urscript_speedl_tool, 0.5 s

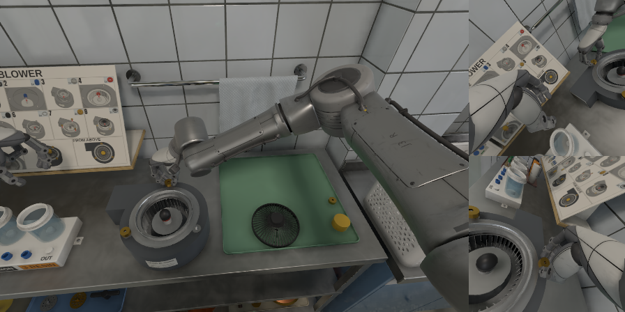R -210 547 460, 1 100 -1, -93 1 38, 17, tips 16 33 134, 26 67 136, 6 66 135, -11 45 61. L -475 385 351, 0 100 0, -25 0 -97, 40, tips 14 -22 134, 25 -79 135, 7 -79 135, -11 -43 71. Base. Camera 663, 0 69 73, 100 0 0

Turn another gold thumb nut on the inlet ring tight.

speedl(in_tool([0.001, -0.001, 0.000, -0.02, 0.01, 1.82]), a=5) # right
rq_move(251) # right
set_thumb([0.000, 0.000, 0.000]) # right
set_index([0.000, 0.000, 0.000]) # right
set_middle([0.000, 0.000, 0.000]) # right
set_ring([0.000, 0.003, 0.000]) # right
speedl(in_tool([0.000, 0.001, 0.000, 0.00, 0.00, 0.00]), a=5) # left
rq_move(155) # left
set_thumb([0.000, 0.000, 0.000]) # left
set_index([0.000, 0.000, 0.000]) # left
set_middle([0.000, 0.000, 0.000]) # left
set_ring([0.000, 0.000, 0.000]) # left
set_base([0.000, 0.000, 0.000])
